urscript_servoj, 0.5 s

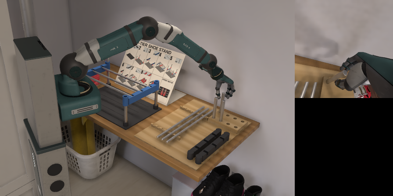R joints 11 60 67 16 0, 780 -128 131, 0 0 -100, 98 -19 0, 30, tips 15 24 124, 23 69 126, 6 69 125. Torso joints 698. Base. Camera -290 -1240 929, 43 76 -48, 88 -48 2
servoj([0.1965, 1.0403, 1.1716, 0.2835, -0.0069])
rq_move(175)
set_thumb([0.015, 0.024, 0.124])
set_index([0.023, 0.069, 0.126])
set_middle([0.006, 0.069, 0.125])
set_torso([0.698])
set_base([0.000, 0.000, 0.0000])

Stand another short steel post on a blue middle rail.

servoj([0.1965, 1.0394, 1.1729, 0.2832, -0.0068])
rq_move(203)
set_thumb([0.015, 0.029, 0.124])
set_index([0.023, 0.063, 0.126])
set_middle([0.006, 0.064, 0.125])
set_base([0.000, 0.000, 0.0002])
